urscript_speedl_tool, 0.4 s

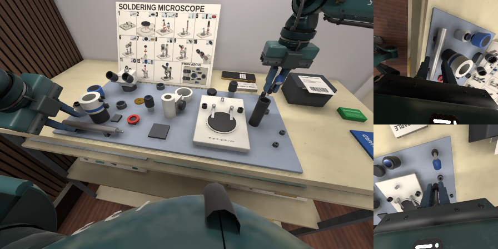R 258 234 384, 0 100 0, 98 0 -19, 15. L -301 261 265, 7 91 42, 17 -42 89, 30. Base. Head 10 46. Camera 1184, 0 72 70, 100 0 0

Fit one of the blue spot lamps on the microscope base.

speedl(in_tool([0.014, -0.128, -0.040, 0.00, -0.06, 0.00]), a=5) # right
rq_move(255) # right
speedl(in_tool([0.000, 0.000, 0.000, 0.00, 0.00, 0.00]), a=5) # left
rq_move(186) # left
set_base([0.000, 0.000, 0.000])
set_head([0.00, 0.00])
